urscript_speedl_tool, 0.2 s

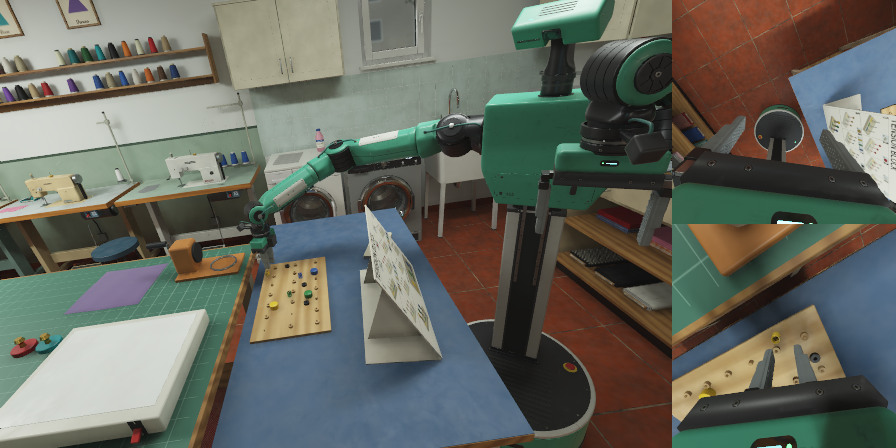R -332 628 1024, 1 100 -1, 25 0 97, 29. L 340 258 417, 0 100 0, -86 0 50, 110. Base. Camera 1511, -5 44 90, 99 12 0

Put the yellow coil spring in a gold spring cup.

speedl(in_tool([0.053, -0.045, 0.046, 0.00, 0.00, 0.04]), a=5) # right
rq_move(188) # right
speedl(in_tool([0.002, 0.001, 0.001, 0.00, 0.00, 0.00]), a=5) # left
rq_move(0) # left
set_base([0.000, 0.000, 0.00])
